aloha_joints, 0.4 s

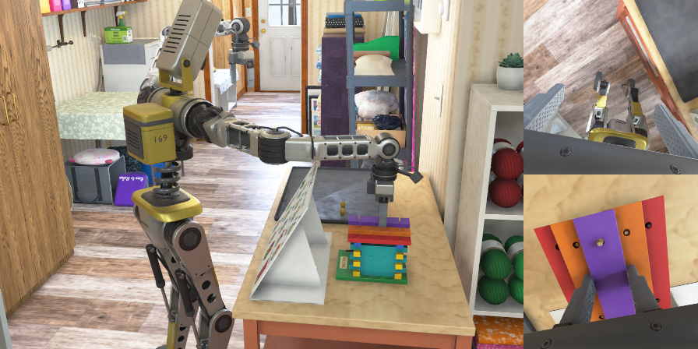R joints 116 91 -115 58 -91 90 12, 293 -695 152, 0 0 -100, -71 -71 0, 39. L joints 141 33 -109 96 -48 97 -121, 381 133 403, 0 0 -100, 0 -100 0, 110. Torso joints 471. Base. Camera -773 -1686 797, 53 78 -34, 82 -57 -3
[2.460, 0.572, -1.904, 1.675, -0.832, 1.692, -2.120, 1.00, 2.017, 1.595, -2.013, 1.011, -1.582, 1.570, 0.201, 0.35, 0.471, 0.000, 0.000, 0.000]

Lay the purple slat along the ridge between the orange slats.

[2.460, 0.572, -1.904, 1.675, -0.832, 1.692, -2.120, 1.00, 2.017, 1.595, -2.013, 1.010, -1.581, 1.570, 0.201, 0.49, 0.471, 0.000, 0.000, 0.000]
